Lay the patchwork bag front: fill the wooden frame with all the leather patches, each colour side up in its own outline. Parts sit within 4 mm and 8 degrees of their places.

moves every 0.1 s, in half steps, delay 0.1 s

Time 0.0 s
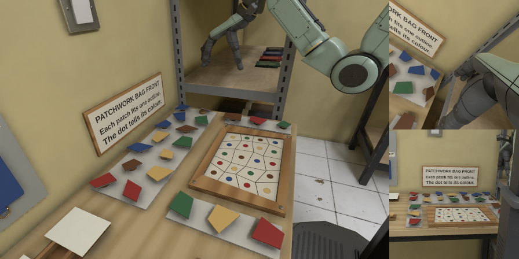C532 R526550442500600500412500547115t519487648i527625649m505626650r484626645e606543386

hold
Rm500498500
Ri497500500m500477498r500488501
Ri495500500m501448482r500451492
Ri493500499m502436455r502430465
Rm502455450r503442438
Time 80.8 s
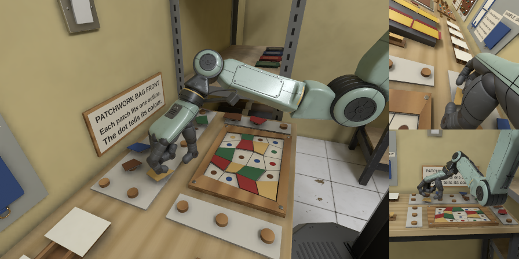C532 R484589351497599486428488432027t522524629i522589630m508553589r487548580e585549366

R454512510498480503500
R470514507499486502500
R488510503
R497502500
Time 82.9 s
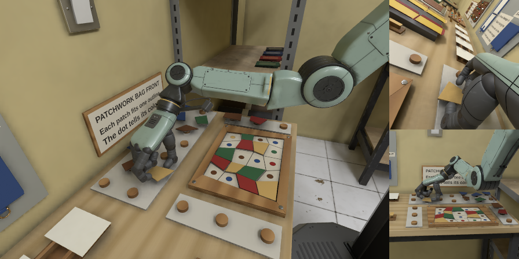C532 R475597353497599484439485422026t522525629i522588630m508553589r487548580e575543368

Rt500504500i500495500
Rt500498500i500499500
Rt500501499i500496498m500500498r500501498
Rt500505498i501494497m500500496r500500496
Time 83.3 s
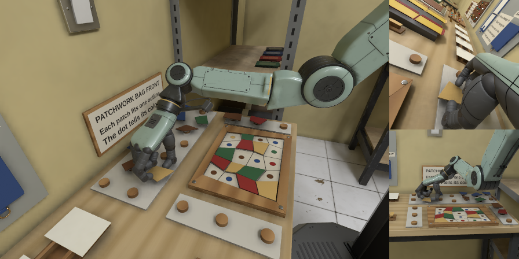C532 R475596353497599484439485422022t522527628i522584630m508553589r487548579e575543368

Ri501494498
Rt501507498i501493498m500500496r500500496
R500494500t501507499m500500496r500500497
R500488500i501492498m500500496r500500497
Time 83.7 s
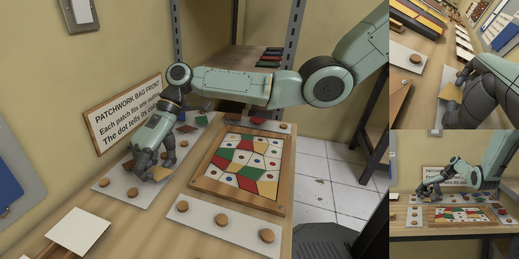C532 R475596353497599484439485422020t523529628i523584630m508553584r487548575e575543368

R500480500t500506499m500500496r500501497
R502476501m500500496r500501497
R505478504498508499500
R511486509500518497500m500501497r500501497
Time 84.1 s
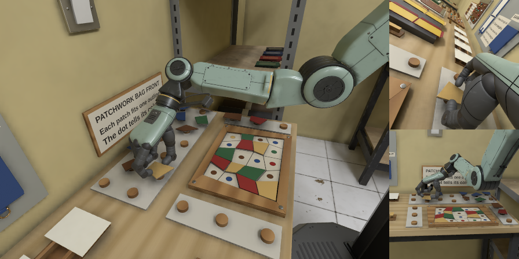C532 R475592353497599484438485423020t523529628i522584631m508553579r487549571e576544368

R524492518501534498500
R533492526500546500500
R544494529500556500500m500500499r500502499
R548496532500564500500
